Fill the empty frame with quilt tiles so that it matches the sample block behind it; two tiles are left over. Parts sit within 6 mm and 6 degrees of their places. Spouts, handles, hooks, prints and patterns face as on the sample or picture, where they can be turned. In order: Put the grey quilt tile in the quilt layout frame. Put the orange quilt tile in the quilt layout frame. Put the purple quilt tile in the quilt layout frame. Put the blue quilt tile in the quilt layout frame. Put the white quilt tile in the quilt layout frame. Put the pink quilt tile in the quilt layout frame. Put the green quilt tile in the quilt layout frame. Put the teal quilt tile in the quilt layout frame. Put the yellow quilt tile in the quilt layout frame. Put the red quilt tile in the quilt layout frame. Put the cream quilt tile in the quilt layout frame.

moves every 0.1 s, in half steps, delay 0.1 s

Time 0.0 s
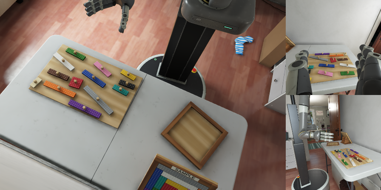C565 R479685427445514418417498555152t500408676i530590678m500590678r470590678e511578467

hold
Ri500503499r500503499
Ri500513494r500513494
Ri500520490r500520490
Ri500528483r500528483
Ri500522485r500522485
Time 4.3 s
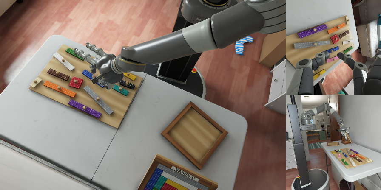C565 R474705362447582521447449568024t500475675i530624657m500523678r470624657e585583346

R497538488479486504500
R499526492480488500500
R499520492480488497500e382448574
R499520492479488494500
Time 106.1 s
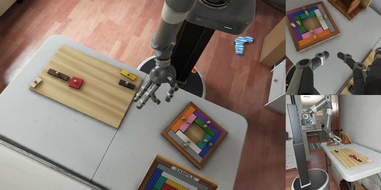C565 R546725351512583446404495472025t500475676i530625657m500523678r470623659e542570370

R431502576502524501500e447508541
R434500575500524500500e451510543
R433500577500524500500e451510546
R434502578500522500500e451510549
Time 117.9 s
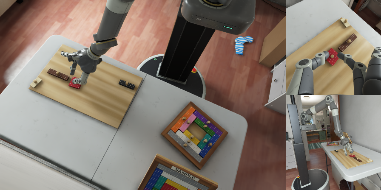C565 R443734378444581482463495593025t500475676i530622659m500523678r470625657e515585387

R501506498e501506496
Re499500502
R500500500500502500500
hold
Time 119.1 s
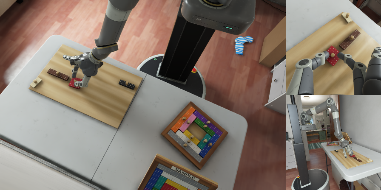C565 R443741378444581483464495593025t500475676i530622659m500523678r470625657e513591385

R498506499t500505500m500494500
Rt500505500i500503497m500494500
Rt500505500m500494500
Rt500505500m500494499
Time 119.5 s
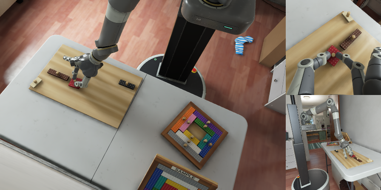C565 R443742378444581482464495593014t500480676i530621660m500517679r470625657e513592385

R502502501t500501500m500497499
Rt500502499i500502498m500494497r500497503
Ri500499501r500495505
Rt500504499i500498502m500493498r500493506
Ri500498501r500492506
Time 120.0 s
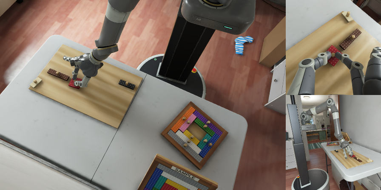C565 R443742378444581482464495593010t500481676i530620661m500515678r470624658e513592385

Ri500498501r500495504
Ri500498501r500494504
R500500500i500494504
R500486500
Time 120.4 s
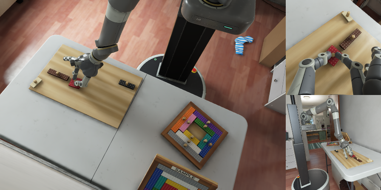C565 R443742378444581482464495593009t500482676i530617663m500514679r470615665e513592385

R504466498
R519440492500496500500
R538428486500492500500i500499501r500499501
R562438477500488500500e544434491
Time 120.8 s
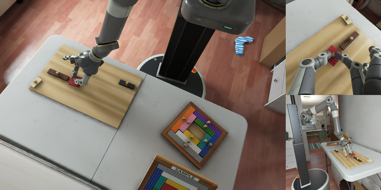C565 R444737378444581482464495593009t500482676i530612667m500514679r470611667e515585386

R584458468501484498500
R594478461500482500500
R597492460500480500500
R597498463500480500500
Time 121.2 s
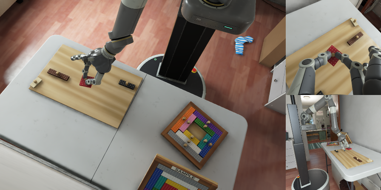C565 R462724371446581476453495588009t500482676i530611668m500514679r470611668e525573383

R597500460500478500500e536490469
R597500460500478500500
R599500461500478500500
R597502463498478499500
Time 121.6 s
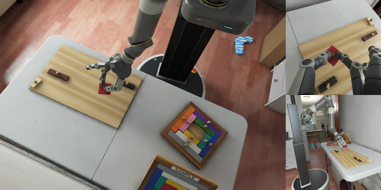C565 R482724363450581469441494580009t500482676i530611668m500514679r470611668e533571377

R596502462498478499500e534498471
R596500462500478500500
R597500460500478500500
R597500460500476500500
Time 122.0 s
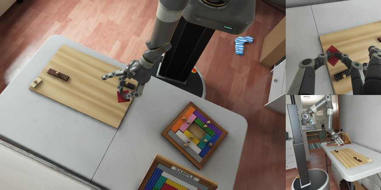C565 R506724353457581460427494568009t500482676i530611668m500514679r470611668e541570370

R596500462500476500500
R597500463500476497500e547502470
R596500462500478497500e552502471
R597500460500478500500
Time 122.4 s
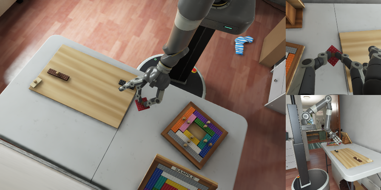C565 R528724344465581453416495553009t500482676i530611668m500514679r470611668e551570363

R596500462500478500500
R596500462500478500500
R597500460498478499500
R597500460498478499500
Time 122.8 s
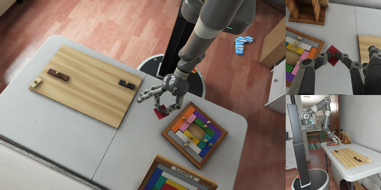C565 R550724336473581448408494538009t500482676i530611668m500514679r470611668e563571358

R596500462500478500500e564498485
R597500463500480500500e570498487
R597502460500480500500e563500489
R596508462501482498500e557506490
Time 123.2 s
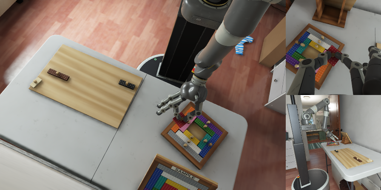C565 R572724327482581444403495523009t500482676i530611668m500514679r470611668e577571354

R590516463500484497500e555514486
R573526472498486499500e544528481
R549532481500490500500e526536479
R523530490e510532483
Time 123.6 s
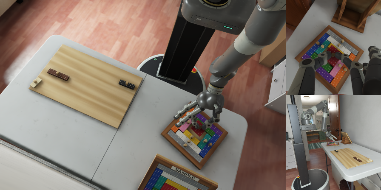C565 R592728319490581442401495510009t500482676i530611668m500514679r470611668e590574351

R505522496e502524487
R499514502e496516492
R499506502e495508496
Re498504499
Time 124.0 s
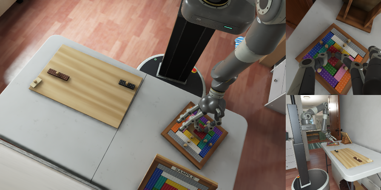C565 R595733318491581442400495508009t500482676i530611668m500514679r470611668e591579348

R500500500
hold
hold
R500506500
R501514498
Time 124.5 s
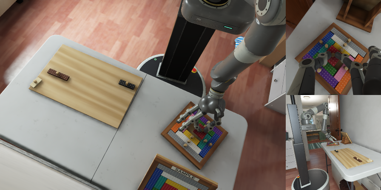C565 R595734318491581442400495508009t500482676i530611668m500514679r470611668e591580348

R501518498500502500500
R502520501
R500522503
R500520500
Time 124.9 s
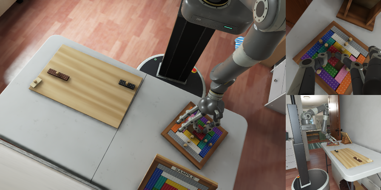C565 R595737318491581442401495509009t500482676i530611668m500514679r470611668e591584346

R502514497
R504508495
R504504498
R501502498
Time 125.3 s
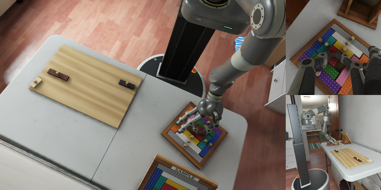C565 R596741317491581442401495509009t500482676i530611668m500514679r470611668e592587344

hold
R500500500
hold
hold
R500502500t500502499m500497499
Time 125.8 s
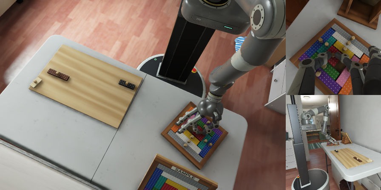C565 R596741317491581442401495509009t500482676i530611668m500514679r470611668e592588344

R500504500t500499500m500499500
Rt500498500m500501500
Rt500497500m500503500
Rt500496500m500504500
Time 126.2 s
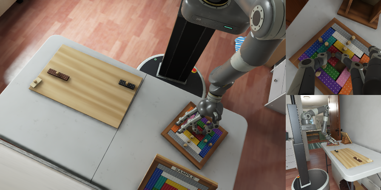C565 R596742317491581442401495509012t500481676i530611668m500516679r470611668e592588344

Rt500492500i500504497m500509499r500504497
Rt500492500i500509494m500507499r500509494
Rt500492499i500510492m500504499r500511492
R500498500i500509493r500509493
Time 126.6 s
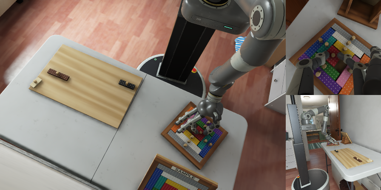C565 R596742317491581442401495509026t500474676i530617664m500523678r470617664e592588344

Rt500496500i500506495r500505495
R500492500t500502500r500503497
R497472500t500504500i500501499r500503497
R490450503t500504500r500503497
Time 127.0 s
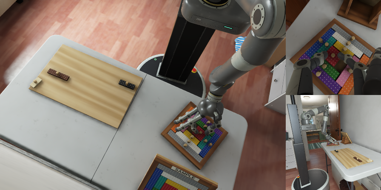C565 R596740317491581442401495509029t500471676i530624657m500523678r470621661e592587344

R466440512500504500500
R438440519499510502500i500502498r500503497
R419458522499512502500r500503497
R408476526500514500500
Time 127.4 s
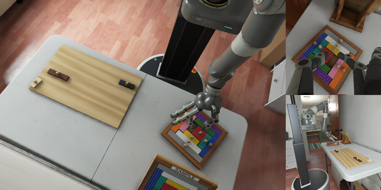C565 R586727320487580442401495514026t500474675i530623659m500523678r470620661e587575351

R401490529500516500500r500503497
R401496529500516500500r500503497e443498513
R401500529500518500500r500506494
R403500530499518502500
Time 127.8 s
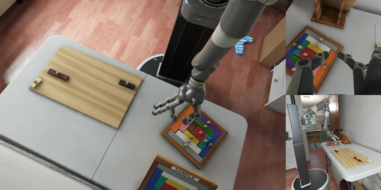C565 R567725325482581444403495524026t500474675i530623659m500523678r470618663e573571354

R403500530499518502500r500507494
R401500529500518500500
R402500527500520500500r500503497
R401500529499520502500r500503497e456502519
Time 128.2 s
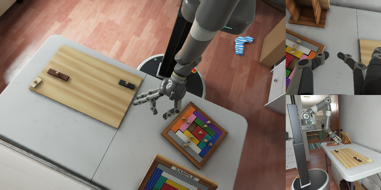C565 R545725332474580446407495537026t500474675i530623659m500523678r470622660e559571359

R403500530499520502500r500503497
R404500528499520502500
R401500529499520502500
R401500529502520501500r500504496
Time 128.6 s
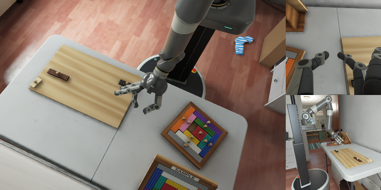C565 R520725339464579451415495553026t500474675i530623659m500523678r470622660e549572364

R404500528502520501500r500504496e466500522
R402498527499520502500e467504520
R402500527499520502500r500503497
R401500529500520500500
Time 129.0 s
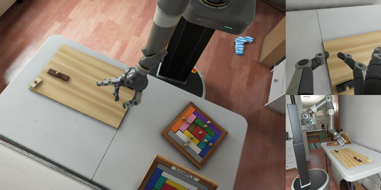C565 R498725346457579457425494565026t500474675i530623659m500523678r470622659e539572370

R404498528500520500500
R403498530500522503500
R401500529500522503500e475512514
R402500527500520500500r500503497e475514514
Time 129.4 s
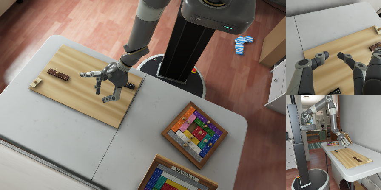C565 R475725352450579464436494577026t500474675i530623659m500523678r470621660e531574376

R402500527500520500500e474516515
R403498530500520503500
R404500528500518503500r500503497
R404500525500518503500
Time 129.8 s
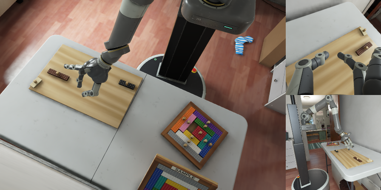C565 R453725359445579472449494586026t500474675i530623659m500523678r470620661e525577379

R402498527500520500500
R402498527500518500500r500503497
R402498527500518503500
R404500528500518503500r500503497
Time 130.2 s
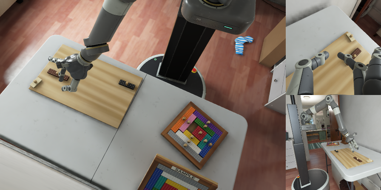C565 R431725365441578480461494592026t500474675i530623659m500523678r470618662e518583385

R402502527500516503500r500503497
R401504529502516501500r500503497
R404510528500516500500
R410516527499514502500r500505496
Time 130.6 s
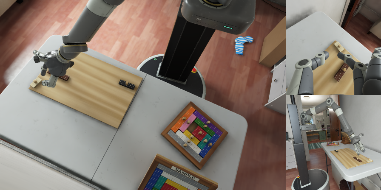C565 R409726371439578489473493596026t500474675i530623659m500523678r470616665e511592388

R430528520500510503500r500506495
R456536512500508503500
R480534503r500505496
R496524502r500505496
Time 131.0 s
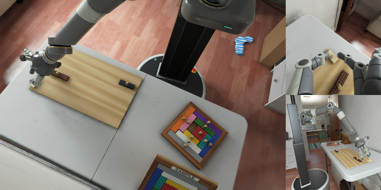C565 R395733375438578493481493598026t500474675i530623659m500523678r470618663e505606391

R502512501r500505496
R501506498r500503497
R501502498
Rr500502498
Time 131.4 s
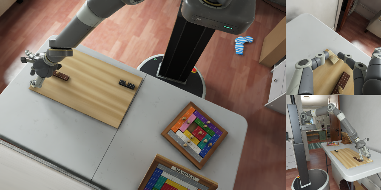C565 R395736375437577493481493598026t500474675i530623659m500523678r470623658e505609390

R500500500
hold
R500502500
R503508500
R503516500
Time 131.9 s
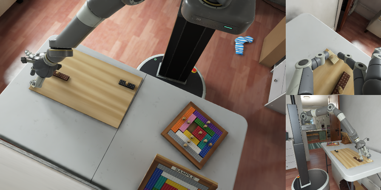C565 R395736375437577493481493598026t500474675i530623659m500523678r470625657e505610390

R503520500
R503520500
R500516500
R500512500t500503500i500502498m500496500
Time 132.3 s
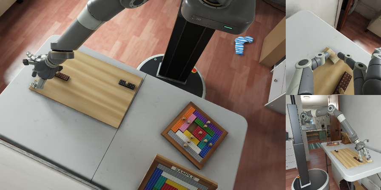C565 R395740375437577493481493598026t500474675i530623659m500523678r470625657e504613390

R500508500t500504500m500495500
R500506500
Rt500504500m500495500
Rt500504500m500495500
